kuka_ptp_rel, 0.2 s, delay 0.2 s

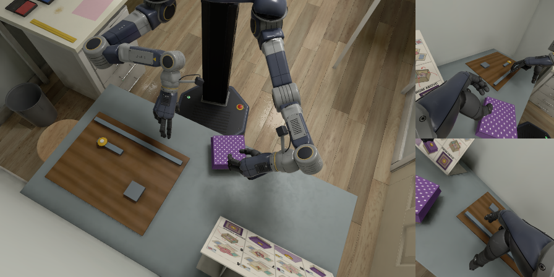R joints 28 84 -80 110 48 -94 80, 489 -64 120, 6 2 -100, 100 -7 6, 96, tips 16 -13 123, 24 106 124, 6 107 125, -10 41 70, -21 39 66. L joints 24 78 -19 31 78 -108 -22, 593 199 186, -49 -51 -70, -72 69 0, 28, tips 15 -26 124, 24 -69 125, 6 -68 125, -10 -40 66, -21 -39 60. Torso joints 475. Base. Camera 951 170 1020, -43 -9 -90, -22 98 1

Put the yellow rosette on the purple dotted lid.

R: PTP_REL {A1 1.55, A2 0.43, A3 1.19, A4 -0.10, A5 0.88, A6 -0.39, A7 -1.07}
R: GRIP(83.0)
R: SET_thumb({thumb_x 0.4, thumb_y 10.9, thumb_z 0.8})
R: SET_index({index_x -0.1, index_y -11.9, index_z 0.8})
R: SET_middle({middle_x 0.0, middle_y -12.0, middle_z 0.0})
R: SET_ring({ring_x 0.0, ring_y 0.0, ring_z -1.5})
R: SET_little({little_x -0.4, little_y -0.3, little_z -4.2})
L: PTP_REL {A1 -0.01, A2 -0.03, A3 0.00, A4 0.09, A5 0.00, A6 0.00, A7 0.06}
L: GRIP(27.9)
